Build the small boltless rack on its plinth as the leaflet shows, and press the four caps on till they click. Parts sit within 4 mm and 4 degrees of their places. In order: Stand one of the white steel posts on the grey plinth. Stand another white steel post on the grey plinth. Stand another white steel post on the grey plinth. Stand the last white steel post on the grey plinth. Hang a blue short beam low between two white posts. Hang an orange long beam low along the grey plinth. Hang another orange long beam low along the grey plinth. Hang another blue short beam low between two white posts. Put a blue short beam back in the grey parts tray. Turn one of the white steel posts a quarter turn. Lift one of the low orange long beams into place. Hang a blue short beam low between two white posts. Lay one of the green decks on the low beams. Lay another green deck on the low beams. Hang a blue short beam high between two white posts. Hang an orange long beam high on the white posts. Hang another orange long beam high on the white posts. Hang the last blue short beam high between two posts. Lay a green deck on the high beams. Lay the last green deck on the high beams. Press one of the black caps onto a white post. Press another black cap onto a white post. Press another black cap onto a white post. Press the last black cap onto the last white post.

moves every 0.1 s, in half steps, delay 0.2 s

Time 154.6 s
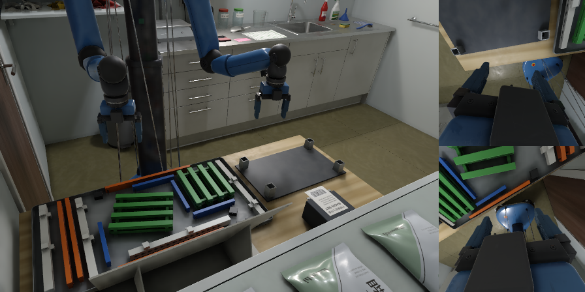C534 R429635454500600500401500486094e390593521 L554634506500600500401500486094e496600556

hold
B501500500
B505499501
B510497502
B515496503
B519495503
B523494504
B526493505
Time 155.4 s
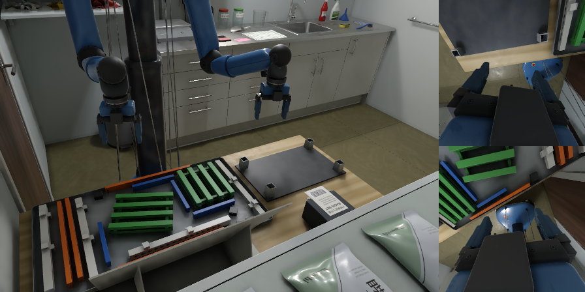C534 R430634451500600500401500486094e390593517 L554634503500600500401500486094e496600552

B529492505
B532492505
B533492506
B534491507
B535491507
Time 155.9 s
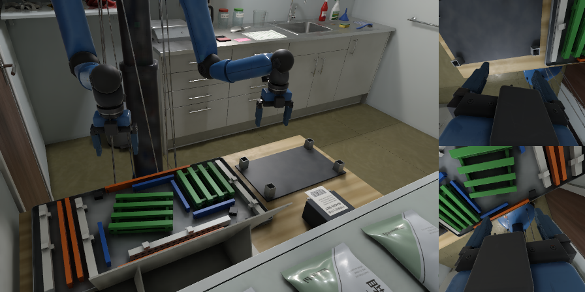C534 R431634433500600500401500484094e389593498 L554634488500600500401500484094e495600535

B535491506
B533492505
B531492505
B529492506
B526493505
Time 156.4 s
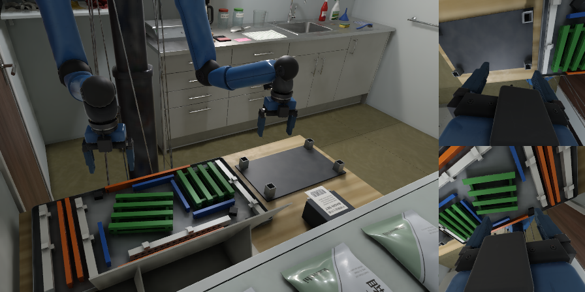C534 R432635416500600500402500482094e389593482 L554634473500600500402500482094e494600521

B522494504
B519495503
B514496503
B509498502
B504499501
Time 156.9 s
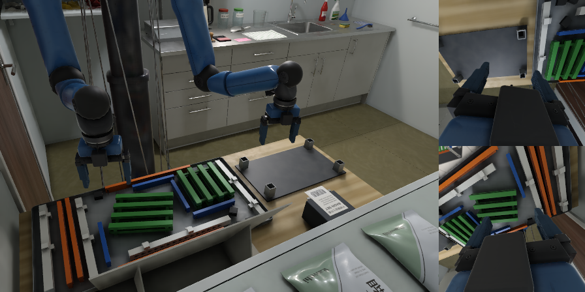C534 R433635401500600500402500480094e390593466 L554634461500600500402500480094e494600507

hold
L499498504
hold
hold
R499500498
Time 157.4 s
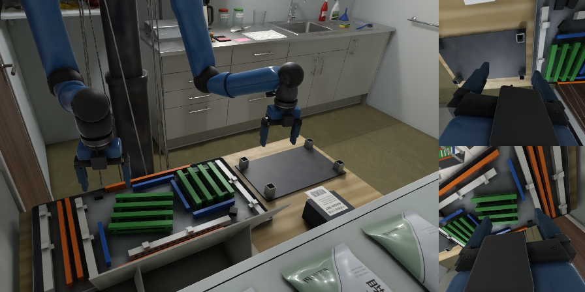C534 R434634400500600500402500480094e390593465 L554634460500600500402500480094e494600506

hold
hold
hold
L486512497503496503460
L469530490509490507460
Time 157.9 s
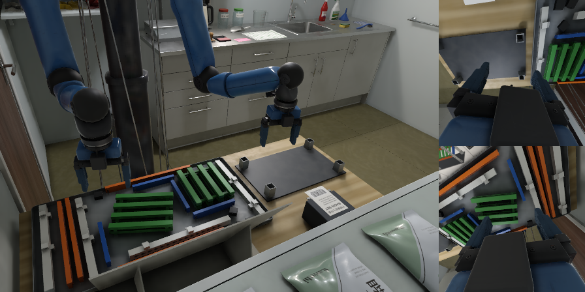C534 R434635400500600500402500480094e390593465 L554634460500600500402500480094e493600506

L450550484516484509460
L432564478523480511500
L418576475528478511460
L414582474528476511462
L422580478524480506500
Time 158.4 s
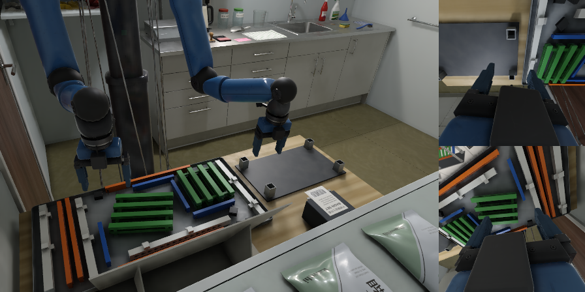C534 R434634400500600500402500480094e390593465 L544645457493599511405497469065e491600504

L436570483518484504500
L461554491511490502500
L482538498
L494520500
L498506501500500500500
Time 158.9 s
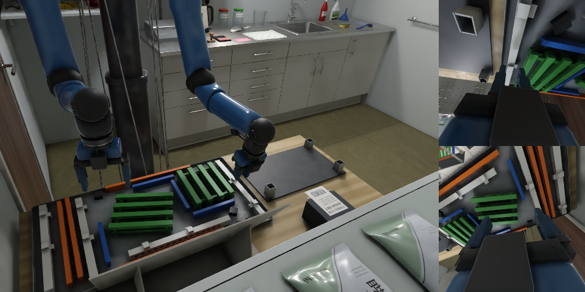C534 R434635400500600500402500480094e390593465 L525666452484594530412500453027e488599498

L500498500
hold
hold
hold
hold
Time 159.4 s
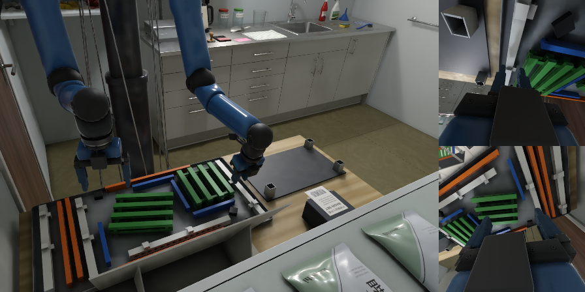C534 R434635400500600500402500480094e390593465 L525667452484594530412500453027e488599498

L503512503
L505522507500498500500
L502528506
L501528502
L500524500
L500516500
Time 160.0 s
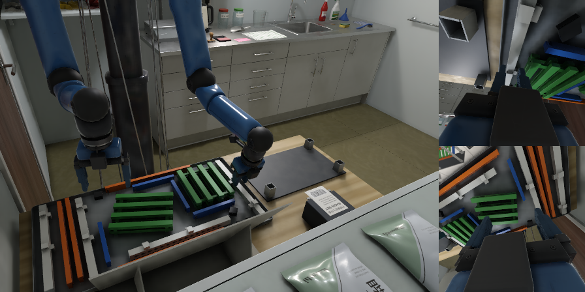C534 R434634400500600500402500480094e390593465 L525672453484594530412500452027e489599498

L497508499
L495502498
L495500498
L495498498
L498498501
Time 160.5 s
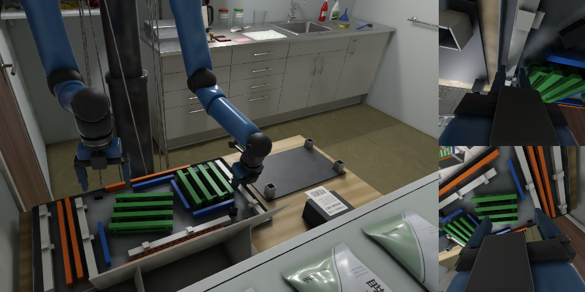C534 R434635400500600500402500480094e390593465 L525675452484594530412500452027e489599497

L503500503
L503508501
L500514500
L500514500
L500512500500500500473
